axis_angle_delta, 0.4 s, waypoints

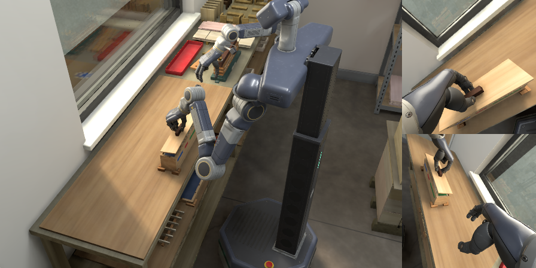R 443 -150 1030, 1 1 -100, 65 76 1, 63, tips 15 8 124, 23 86 126, 6 86 125, -10 41 66, -21 39 59. L 423 167 947, -11 -7 -99, -98 -15 12, 9, tips 15 -35 124, 24 -59 125, 6 -59 125, -10 -42 56, -22 -41 51. Base. Camera -362 1368 2117, 37 -67 -64, -88 -48 -2

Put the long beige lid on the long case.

right position: 0.0 0.0 0.0; gripper: 6.3; thumb: 0.0 0.0 0.0; index: 0.0 0.0 0.0; middle: 0.0 0.0 0.0; ring: 0.0 0.0 0.0; little: 0.0 0.0 0.0
left position: 0.0 0.0 -0.7; rotation: -0.55 0.49 0.68 0.7; gripper: 0.0; thumb: 0.2 -1.8 -0.7; index: -0.2 0.9 -0.3; middle: 0.0 0.8 -0.4; ring: 0.0 0.0 0.0; little: 0.1 0.1 0.1
base: 0.0 0.0 0.0
